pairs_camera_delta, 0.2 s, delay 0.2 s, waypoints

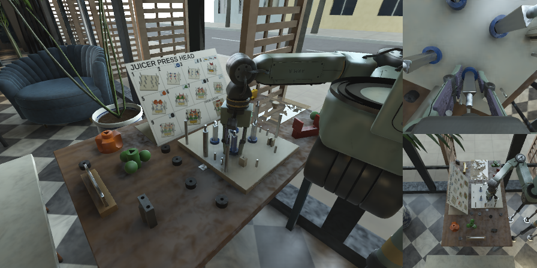R 103 43 629, 2 84 54, 95 16 -28, 31. Base. Camera 422, -1 -84 -54

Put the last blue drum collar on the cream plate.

position x=+0 y=+5 z=+3 rotation rx=+0.0 ry=-0.3 rz=+0.0 grip=-8 | base forward=-1 left=+0 turn_left=+0.0
